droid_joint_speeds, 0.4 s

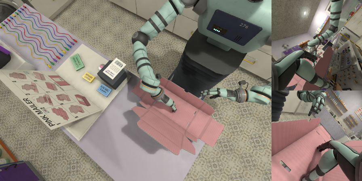R joints 59 36 -41 90 109 -87 -16, 502 -45 863, 1 3 -100, -3 100 3, 81, tips 13 -11 103, 18 89 104, 3 90 105. L joints -1 30 -9 142 79 -58 -13, 355 98 907, 36 -52 -77, -40 66 -63, 73, tips 12 2 105, 18 -83 105, 3 -84 105. Torso joints 210. Base. Camera 698 -23 1591, -21 -26 -94, -61 79 -9

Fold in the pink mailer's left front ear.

[-0.01, 0.00, 0.00, 0.00, 0.00, 0.00, -0.01, 0.09, 0.002, 0.005, 0.000, 0.000, 0.000, 0.000, 0.000, 0.000, 0.000, 0.64, 1.03, -0.16, -0.15, 0.65, -0.94, 0.83, 0.21, 0.000, -0.017, 0.002, 0.000, 0.012, 0.004, 0.000, 0.002, 0.000, 0.002, 0.000, 0.000, 0.000]
